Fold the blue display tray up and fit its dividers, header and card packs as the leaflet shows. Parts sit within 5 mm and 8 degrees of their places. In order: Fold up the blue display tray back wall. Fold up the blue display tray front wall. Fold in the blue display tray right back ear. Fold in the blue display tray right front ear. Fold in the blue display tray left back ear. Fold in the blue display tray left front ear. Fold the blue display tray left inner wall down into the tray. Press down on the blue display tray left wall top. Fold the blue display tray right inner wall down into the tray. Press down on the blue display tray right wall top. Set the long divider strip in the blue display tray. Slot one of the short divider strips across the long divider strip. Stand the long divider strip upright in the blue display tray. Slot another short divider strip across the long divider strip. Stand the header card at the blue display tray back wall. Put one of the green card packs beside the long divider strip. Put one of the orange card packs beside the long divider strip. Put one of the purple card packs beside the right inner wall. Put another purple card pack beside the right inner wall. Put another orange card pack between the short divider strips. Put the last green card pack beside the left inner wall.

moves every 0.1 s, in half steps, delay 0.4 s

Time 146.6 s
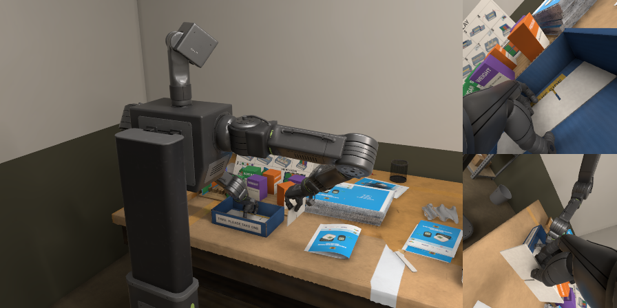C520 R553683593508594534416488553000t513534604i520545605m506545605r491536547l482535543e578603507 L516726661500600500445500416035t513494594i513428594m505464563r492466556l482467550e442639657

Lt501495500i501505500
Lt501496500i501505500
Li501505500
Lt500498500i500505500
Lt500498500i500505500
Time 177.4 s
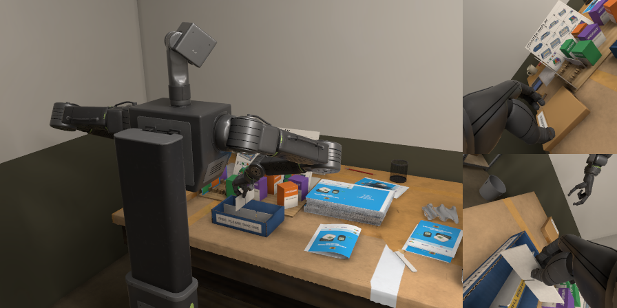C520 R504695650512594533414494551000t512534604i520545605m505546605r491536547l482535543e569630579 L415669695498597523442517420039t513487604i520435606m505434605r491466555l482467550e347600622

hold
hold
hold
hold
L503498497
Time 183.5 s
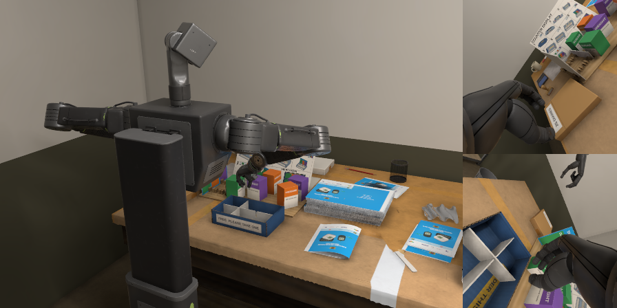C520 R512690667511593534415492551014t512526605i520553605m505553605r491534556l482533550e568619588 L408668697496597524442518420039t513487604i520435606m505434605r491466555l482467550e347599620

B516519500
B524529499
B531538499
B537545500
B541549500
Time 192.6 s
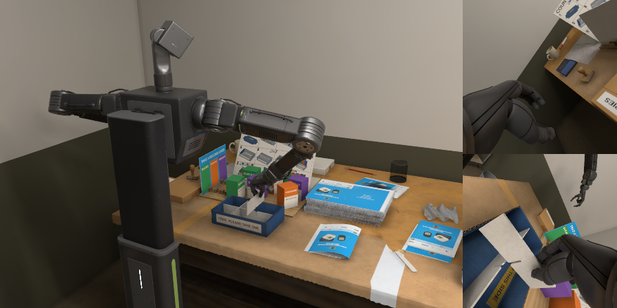C520 R525698656507593535415488551000t512535604i520546605m505546605r492535548l482535543e561611578 L388668758496597524442518421039t513487604i520435606m505434605r491466555l482467550e326599682

R499514497
R499516497
R499518497
R501522498
R501526498
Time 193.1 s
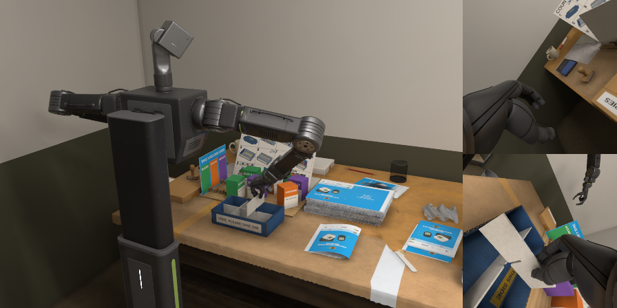C520 R525699656509594533415490552000t512535604i520546605m505546605r492535548l482535543e561611579 L388667758496597524442518421039t513487604i520435606m505434605r491466555l482467550e326599682

R501522498501500498500
Ri498493497r500501499
hold
R499502497
hold
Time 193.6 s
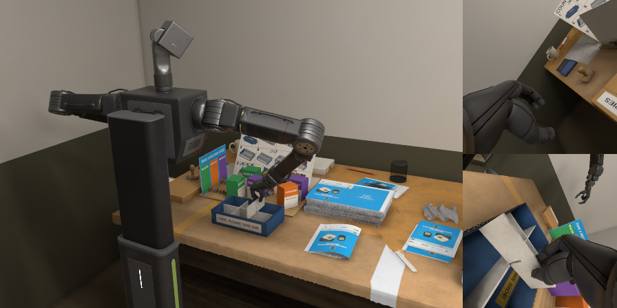C520 R525704656509594533415490552000t512535604i520546605m505546605r492535548l482535543e561614581 L388667758496597524442518421039t513487604i520435606m505434605r491466555l482467550e326599682

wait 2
R499516497
R499534497500502500500
R499546497
R500548496502504501500
R502544496
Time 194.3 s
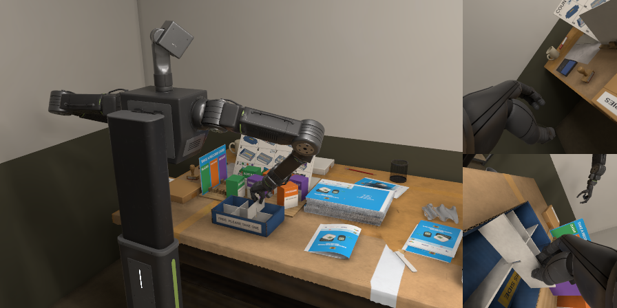C520 R525705656510594533415491552000t512535604i519545605m505546605r492536547l482535542e561614582 L388668758496597524442518421039t513487604i520435606m505434605r491466555l482467550e326599682

R500538496
R500524496501502498500
hold
R499504497
hold
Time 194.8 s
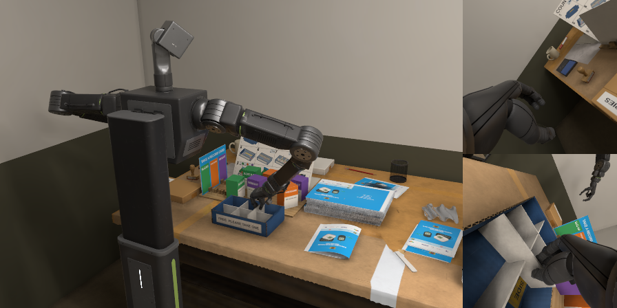C520 R525713656510594533416490553000t512535604i519545605m505546605r492536547l482535542e560620582 L388668758496597524442518421039t513487604i520435606m505434605r491466555l482467550e326599682

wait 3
R500500500
hold
hold
Rt501508497i499495498m500496498
Rt500503499i500498499m500499499
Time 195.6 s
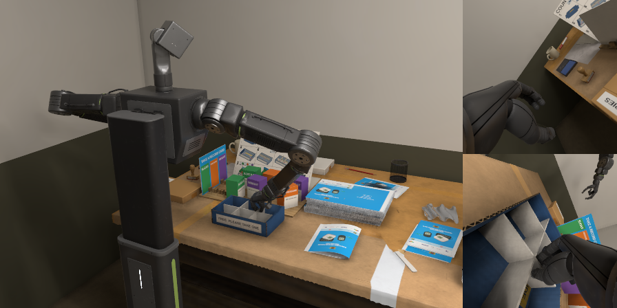C520 R525716656511594533416491554000t512535604i519545605m505546605r492536547l482535542e559623582 L388667758496597524442518421039t513487604i520435606m505434605r491466555l482467550e326599682

Rt500499500i500501500m500501500
Rt500499500i500502500m500502500
Rt500498500i500502500m500502500
Rt500498500i500502500m500502500
Rt500493500i500505500m500505500r500499501l500500501
Rt501494500i500505500l500499503
Rt501495500r500498505l501498505
Rr500499503l500499503
R501496498r500499506l500500502
R501470498l500500501
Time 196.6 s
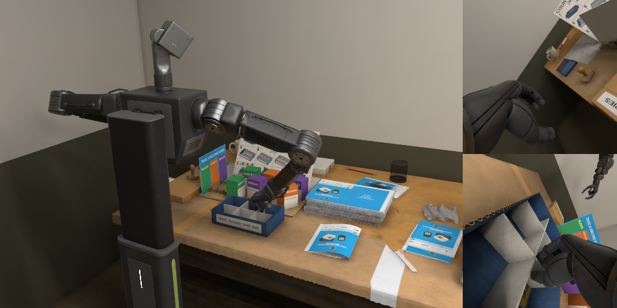C520 R525716656511594533416491554009t511529605i519550605m505551605r492536547l482535543e559623583 L388668758496597524442518421039t513487604i520435606m505434605r491466555l482467550e326599682

R499442497
R498414499r500500502l500500501e519426497
R495400502l500500501
R484396524497498503500l500500501e512438503
R469400550494498504500l501500502e513458516
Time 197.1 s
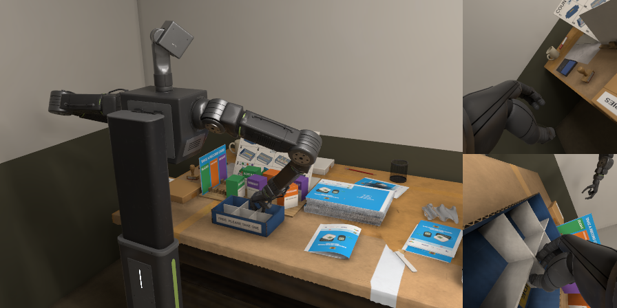C520 R525714656511594533416491554014t512526605i520553605m505553605r492534554l482533547e560620582 L388668758496597524442518421039t513487604i520435606m505434605r491466555l482467550e326599682

R455412577491498505500e514484549
R447426597490498504500e516500580
R440438607490500504500
R436444612491500505500
R434448613493500506500
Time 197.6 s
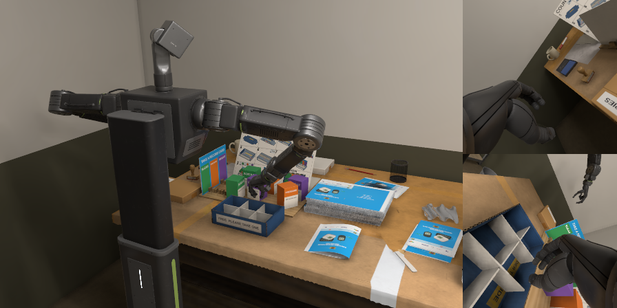C520 R522695660509594532416490553015t512526605i520553605m505553605r492534555l482533549e563609584 L388667758496597524442518421039t513487604i520435606m505434605r491466555l482467550e326599682

R434448613493498506500
R434448613493498506500
R434448613494498504500e480492632
R433450615494500504500e472488631
R431452614494500504500e462488629
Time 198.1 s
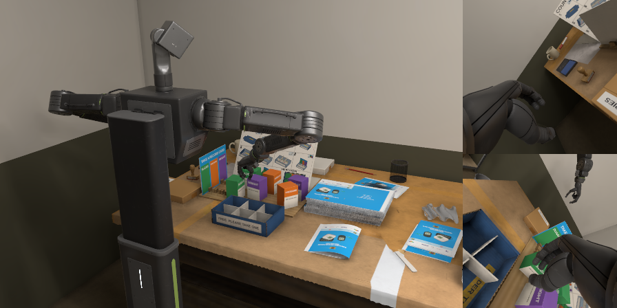C520 R511683682506597525415492553015t512526605i520553605m505553605r492534556l482533550e565610606 L388668758496597524442518421039t513487604i520435606m505434605r491466555l482467550e326599682

R433454615494498504500e456486622
R433456615496498505500e447488619
R433462615496498505500
R432468617493498506500
R433478620493498506500
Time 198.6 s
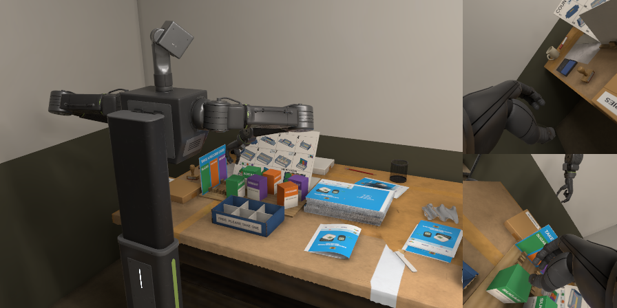C520 R497674705503598520415492552015t512526605i520553605m505553605r492534556l482533550e559609632 L388668758496597524442518421039t513487604i520435606m505434605r491466555l482467550e326599682

R435490620491498507500
R437510621488498508500
R441522612485498509500
R456522579
R476514542496498505500
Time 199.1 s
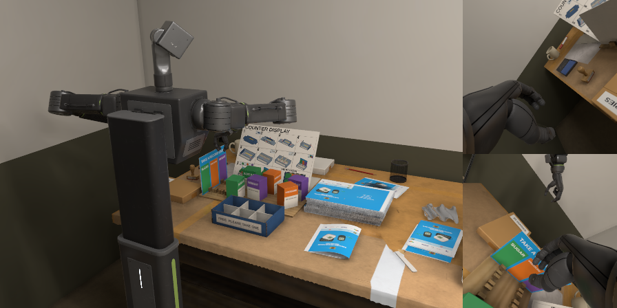C520 R483667728500599514414492551015t512526605i520553605m505553605r492534556l482533550e544610655 L388668758496597524442518421039t513487604i520435606m505434605r491466555l482467550e326599682

hold
R503502499502500501500
hold
hold
hold
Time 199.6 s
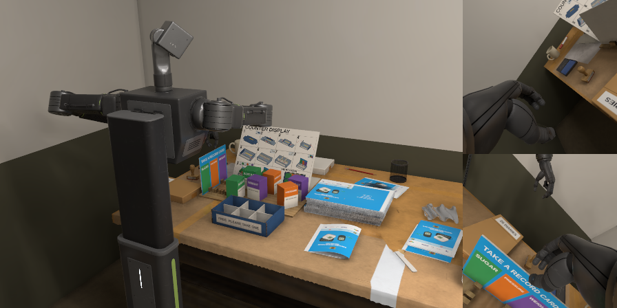C520 R474670746495600506414492551015t512526605i520553605m505553605r492534556l482533550e527616667 L387668759496597524442518421039t513487604i520435606m505434605r491466555l482467550e326599681

R500518500
R500536500501502498500e486516503
R501546498e484520502
R501544498e484520502
R502542496e487520501
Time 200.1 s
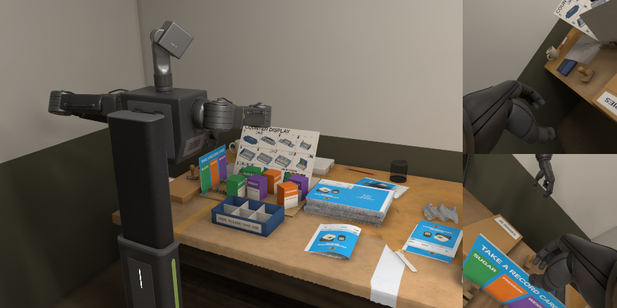C520 R474671746495600507414492550015t512526605i520553605m505553605r492534556l482533550e527616667 L388668758496597524442518421039t513487604i520435606m505434605r491466555l482467550e326599681

R502538496
R502526496
hold
hold
hold
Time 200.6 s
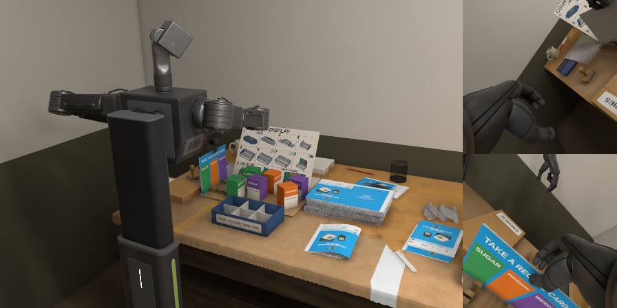C520 R474679746495600507414493551015t512526605i520553605m505553605r492534556l482533550e525620667 L388668758496597524442518421039t513487604i520435606m505434605r491466555l482467550e326599682

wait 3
R502496496
hold
hold
R500498496
hold
hold
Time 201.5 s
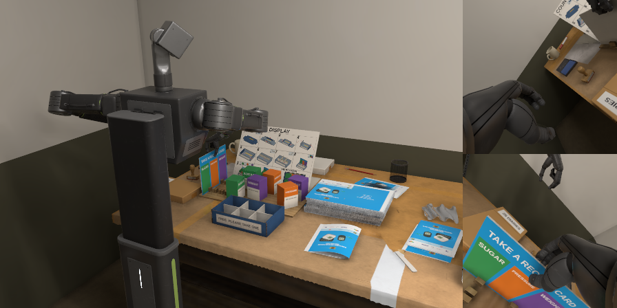C520 R474682746495600507414493551015t512526605i520553605m505553605r492534556l482533550e524621667 L388668758496597524442518421039t513487604i520435606m505434605r491466555l482467550e326599681

hold
Rt500505500i500496500m501496500
hold
Rt500505500i500496500
Rt500505500i500496500m500496500
Rt500505500i500496500m500496500
Rt500505500i500495500m500496500
Rt500502500i500495500m500496500
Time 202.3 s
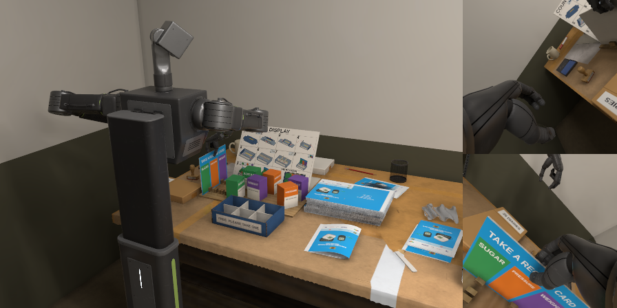C520 R474682746495600507414493551006t512530605i520549605m506550605r492534556l482533550e524621667 L388668758496597524442518421039t513487604i520435606m505434605r491466555l482467550e326599682

Rt501503499i500499500m500499500
Rt501509497i499498499m499498499r500500499l500500499
Rt502514495i499496498m499497498r500500497l500500498
Rt501512495i499495497
Rt501512496i499493497m500494497l500500498
